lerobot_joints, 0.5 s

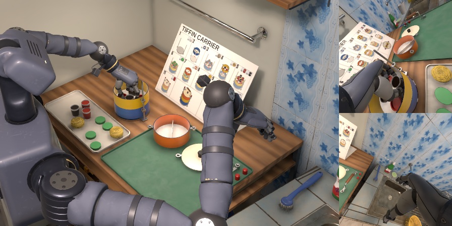R joints 84 46 -53 104 -117 99 -134, 569 -227 392, 0 0 -100, 100 0 0, 96, tips 15 -12 123, 21 106 124, 4 106 125, -13 107 122, -28 104 102. L joints 80 77 -104 81 127 -39 -59, 522 458 92, 2 -2 -100, -77 64 -3, 21, tips 15 -23 124, 14 -72 125, 6 -45 62, -10 -43 56, -22 -41 51. Torso joints 710. Base. Camera -93 -1064 1332, 36 69 -63, 88 -47 -1
{"right_j1.pos": 84.3, "right_j2.pos": 46.2, "right_j3.pos": -53.0, "right_j4.pos": 104.2, "right_j5.pos": -116.7, "right_j6.pos": 99.4, "right_j7.pos": -133.7, "right_grip.pos": 100, "right_thumb_x.pos": 15.0, "right_thumb_y.pos": -12.0, "right_thumb_z.pos": 123.1, "right_index_x.pos": 21.1, "right_index_y.pos": 105.6, "right_index_z.pos": 124.2, "right_middle_x.pos": 4.0, "right_middle_y.pos": 106.3, "right_middle_z.pos": 125.3, "right_ring_x.pos": -12.5, "right_ring_y.pos": 106.7, "right_ring_z.pos": 121.6, "right_little_x.pos": -28.1, "right_little_y.pos": 104.4, "right_little_z.pos": 102.2, "left_j1.pos": 79.6, "left_j2.pos": 76.7, "left_j3.pos": -103.7, "left_j4.pos": 81.0, "left_j5.pos": 127.3, "left_j6.pos": -38.6, "left_j7.pos": -58.7, "left_grip.pos": 22, "left_thumb_x.pos": 14.9, "left_thumb_y.pos": -23.0, "left_thumb_z.pos": 124.2, "left_index_x.pos": 14.2, "left_index_y.pos": -72.4, "left_index_z.pos": 125.1, "left_middle_x.pos": 6.5, "left_middle_y.pos": -45.4, "left_middle_z.pos": 62.5, "left_ring_x.pos": -10.2, "left_ring_y.pos": -43.3, "left_ring_z.pos": 55.8, "left_little_x.pos": -21.8, "left_little_y.pos": -41.3, "left_little_z.pos": 51.0, "t1.pos": 710.2, "forward.pos": 0.0, "left.pos": 0.0, "turn_left.pos": 0.0}

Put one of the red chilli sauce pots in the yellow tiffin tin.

{"right_j1.pos": 84.2, "right_j2.pos": 46.3, "right_j3.pos": -53.0, "right_j4.pos": 104.4, "right_j5.pos": -116.6, "right_j6.pos": 99.5, "right_j7.pos": -133.7, "right_grip.pos": 100, "right_thumb_x.pos": 14.9, "right_thumb_y.pos": -12.0, "right_thumb_z.pos": 123.1, "right_index_x.pos": 21.1, "right_index_y.pos": 105.6, "right_index_z.pos": 124.3, "right_middle_x.pos": 3.9, "right_middle_y.pos": 106.3, "right_middle_z.pos": 125.3, "right_ring_x.pos": -12.6, "right_ring_y.pos": 106.7, "right_ring_z.pos": 121.6, "right_little_x.pos": -28.2, "right_little_y.pos": 104.3, "right_little_z.pos": 102.2, "left_j1.pos": 82.4, "left_j2.pos": 78.7, "left_j3.pos": -102.7, "left_j4.pos": 83.3, "left_j5.pos": 124.1, "left_j6.pos": -41.4, "left_j7.pos": -55.1, "left_grip.pos": 26, "left_thumb_x.pos": 14.9, "left_thumb_y.pos": -20.3, "left_thumb_z.pos": 124.2, "left_index_x.pos": 14.3, "left_index_y.pos": -73.6, "left_index_z.pos": 125.1, "left_middle_x.pos": 6.5, "left_middle_y.pos": -44.4, "left_middle_z.pos": 72.0, "left_ring_x.pos": -10.1, "left_ring_y.pos": -40.1, "left_ring_z.pos": 63.0, "left_little_x.pos": -21.3, "left_little_y.pos": -39.5, "left_little_z.pos": 56.2, "t1.pos": 710.2, "forward.pos": 0.0, "left.pos": 0.0, "turn_left.pos": 0.0}
